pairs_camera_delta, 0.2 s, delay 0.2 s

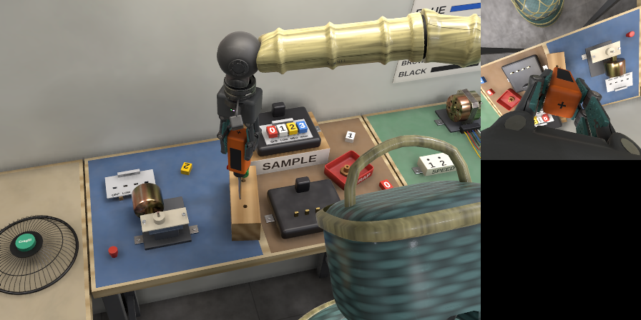R -2 -35 1170, -1 70 72, -93 -27 25, 42. Camera 1950, 1 -70 -72

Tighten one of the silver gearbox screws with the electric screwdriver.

position x=-42 y=+1 z=-11 rotation rx=+0.2 ry=+11.7 rz=+12.2 grip=-10
